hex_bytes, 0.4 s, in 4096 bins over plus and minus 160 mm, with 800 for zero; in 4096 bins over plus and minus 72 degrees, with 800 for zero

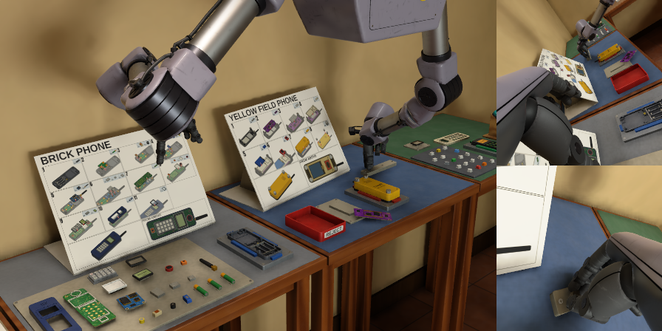R 373 736 1869, 0 100 0, 9 0 100, 5, tips 15 36 124, 21 56 126, 5 57 125, -12 43 56, -28 40 51. L -176 474 1341, 14 98 11, -64 17 -75, 96, tips 15 12 123, 26 -105 124, 5 -106 125, -16 -106 122, -40 -102 103. Base. Camera 767, -1 36 93, 100 3 0

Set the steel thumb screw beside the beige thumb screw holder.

7E77EB811800800800FFF800800800800800800800800800800800800800800800800800800800800800000800800800800800800800800800800800800800800800800800800
